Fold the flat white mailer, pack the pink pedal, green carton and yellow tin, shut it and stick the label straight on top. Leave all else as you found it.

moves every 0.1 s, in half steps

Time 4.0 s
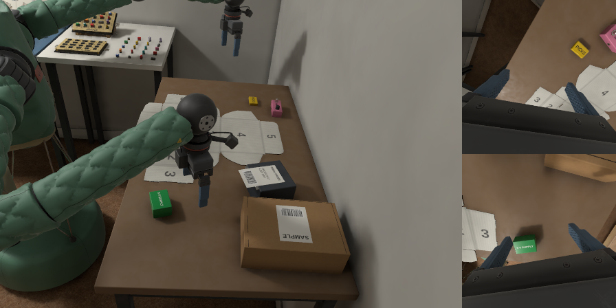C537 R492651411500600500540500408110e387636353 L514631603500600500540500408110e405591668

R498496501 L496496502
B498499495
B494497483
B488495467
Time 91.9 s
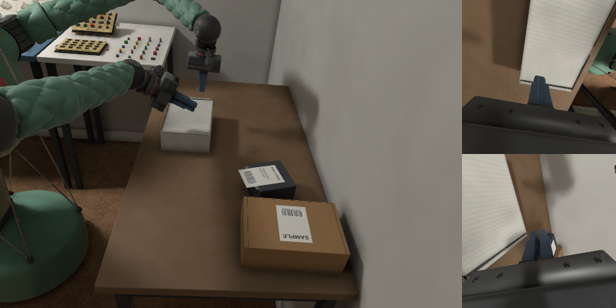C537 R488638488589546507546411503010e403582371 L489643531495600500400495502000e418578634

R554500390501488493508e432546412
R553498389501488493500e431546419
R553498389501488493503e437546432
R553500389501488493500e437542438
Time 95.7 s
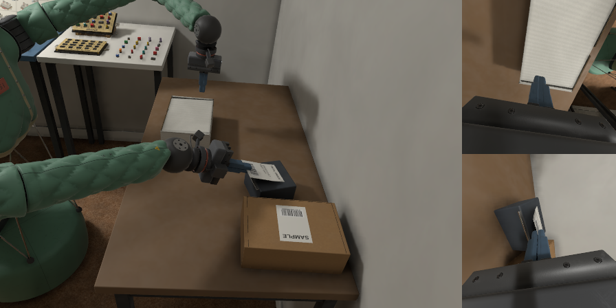C537 R528648434590535527533406510000e379602345 L490644531495600500400495502000e418578634

R463422534499504503500e500452511
R446450570498508505500e518464520
R435476599498510505500e535476530
R431494610499512507500e544482535
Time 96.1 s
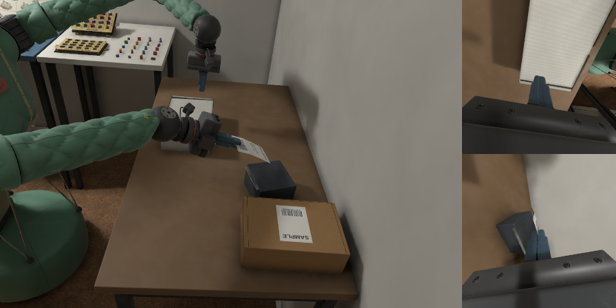C537 R518637446590537522536407509000e379593347 L489643531495600500400495502000e418578634

R428498613499512507500e552480542
R429500611499512507500e557476549
R429498611500512504500e565474561
R428498613498512505500e570470569
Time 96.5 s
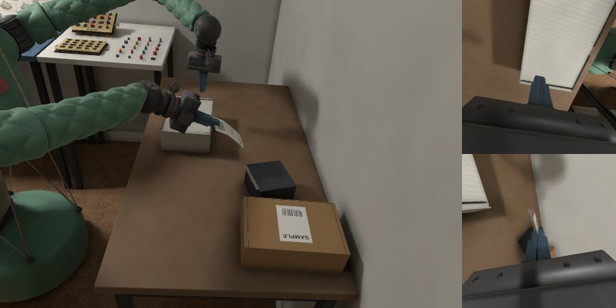C537 R505637467590541515541409506000e389588356 L490643531495600500400495502000e418578634

R428500613499512507500e573468579
R430500613499512507500e575468589
R430502613499512507500e575468598
R426500614499512507500e575466609
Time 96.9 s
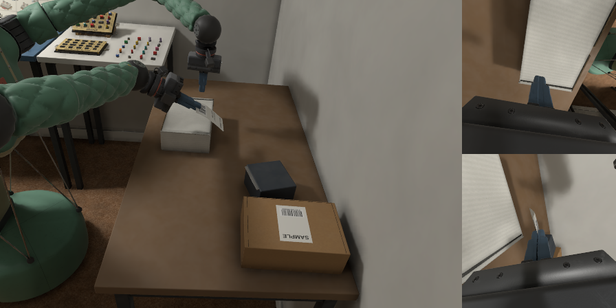C537 R488638493589546506546411503000e404580374 L489644531495600500400495502000e418578633

R428498613499512507500e572470612
R433498605499510507500e564478609
R459498565500506504500e539488572
R484498523e518502529
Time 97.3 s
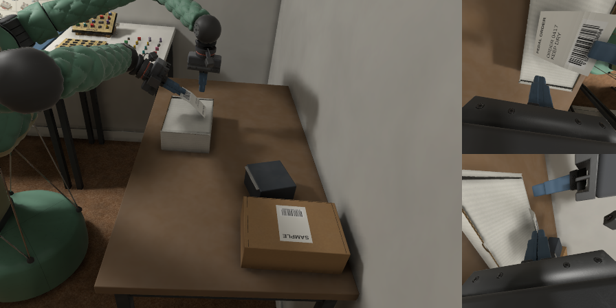C537 R475638513587550499550413500000e415573394 L489644531495600500400495502000e418578633

hold
R498498496500500500500
hold
R498502501
